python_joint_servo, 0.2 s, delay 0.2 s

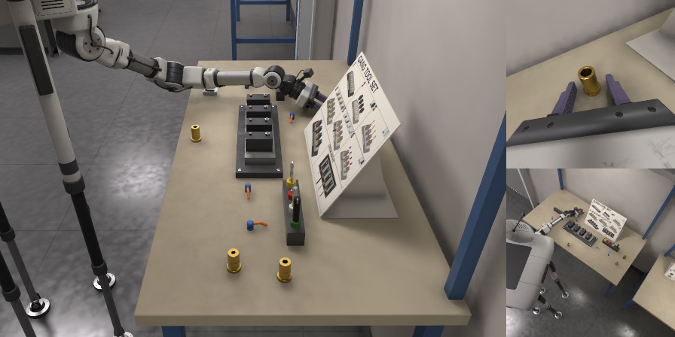R joints -26 53 69 75 129 32 2, 968 -239 876, 69 -59 -42, -65 -76 0, 54. Torso joints 676. Base. Camera 122 -1378 1610, 35 74 -57, 90 -44 0
arm.servo_j([-0.460, 0.928, 1.212, 1.317, 2.255, 0.557, 0.039])
arm.gripper.move(0.054)
torso.move(0.676)
base.move(0.000, 0.000, 0.000)

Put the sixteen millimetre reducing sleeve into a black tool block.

arm.gripper.move(0.000)
